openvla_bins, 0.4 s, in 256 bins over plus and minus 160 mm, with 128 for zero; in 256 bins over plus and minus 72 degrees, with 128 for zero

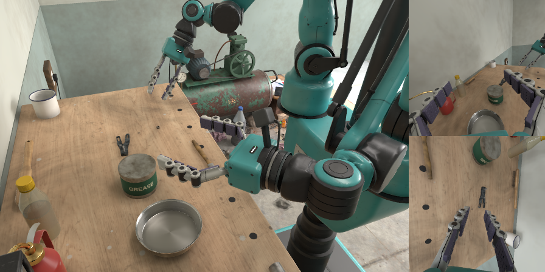R -142 -142 978, -45 88 18, -85 -35 -39, 37. L -39 6 547, -85 -26 46, 53 -53 66, 116. Camera 619, 1 -81 -59

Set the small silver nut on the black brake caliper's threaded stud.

124 147 147 147 117 110 68 128 128 128 128 128 128 255
